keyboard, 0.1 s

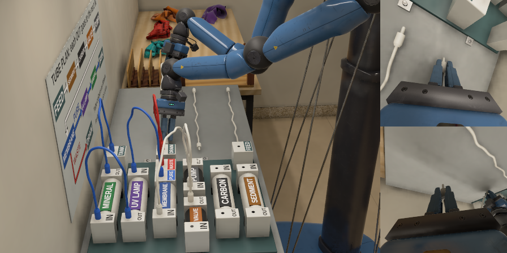R -107 733 1766, -34 87 -36, 73 0 -69, 13. L -99 816 1426, -11 87 -48, -95 -24 -21, 13. Base. Camera 848, -1 48 88, 100 3 0

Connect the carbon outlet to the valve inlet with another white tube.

R> d3 r1 s10 x12 L> d1 r6 s1 x13
